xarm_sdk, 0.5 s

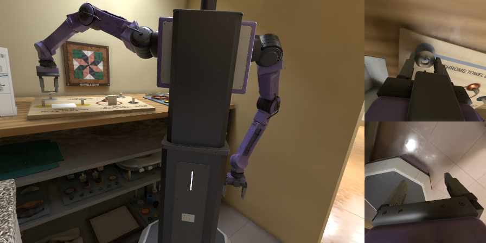R 200 -240 421, 0 0 -100, 0 -100 0, 94. L 205 805 922, 0 0 -100, 71 -71 0, 51. Base. Camera -750 -1 1082, 96 8 -27, 10 -99 7
right.set_servo_cartesian([200.1, -239.9, 421.3, 180.0, 0.0, 0.0])
right.set_gripper_position(850)
left.set_servo_cartesian([205.4, 805.4, 921.9, -179.9, 0.1, 45.1])
left.set_gripper_position(457)
base.move(0.0, 0.0, 0.0)

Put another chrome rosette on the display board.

right.set_servo_cartesian([200.2, -240.0, 421.2, 180.0, 0.0, 0.0])
left.set_servo_cartesian([205.5, 805.6, 913.6, -179.9, 0.1, 45.1])
left.set_gripper_position(367)
